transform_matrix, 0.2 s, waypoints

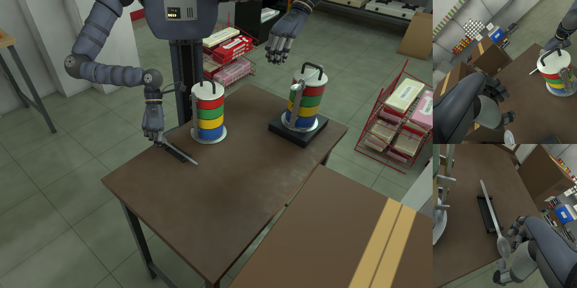R 483 -89 11, 0 -1 -100, 100 0 0, 30, tips 16 15 107, 16 78 108, 6 44 74, -10 40 66, -21 39 59. L 469 296 324, 6 -7 -100, -67 74 -10, 26, tips 15 -26 124, 21 -68 126, 4 -67 125, -12 -68 122, -28 -70 109. Camera 1275 66 734, -72 4 -69, 6 100 0
right matrix: 0.004 1.000 0.003 0.483 1.000 -0.004 -0.006 -0.089 -0.006 0.003 -1.000 0.011; gripper: 0.030; thumb: 0.016 0.015 0.107; index: 0.016 0.078 0.108; middle: 0.006 0.044 0.074; ring: -0.010 0.040 0.066; little: -0.021 0.039 0.059
left matrix: -0.743 -0.666 0.062 0.469 -0.669 0.740 -0.073 0.296 0.003 -0.095 -0.995 0.324; gripper: 0.026; thumb: 0.015 -0.026 0.124; index: 0.021 -0.068 0.126; middle: 0.004 -0.067 0.125; ring: -0.012 -0.068 0.122; little: -0.028 -0.070 0.109

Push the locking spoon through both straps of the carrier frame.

right matrix: 0.004 1.000 0.004 0.483 1.000 -0.004 -0.005 -0.089 -0.005 0.004 -1.000 0.008; thumb: 0.016 0.016 0.107; middle: 0.006 0.044 0.073; ring: -0.010 0.040 0.065; little: -0.021 0.039 0.060
left matrix: -0.744 -0.665 0.062 0.469 -0.668 0.741 -0.073 0.296 0.003 -0.095 -0.995 0.324; middle: 0.004 -0.066 0.125
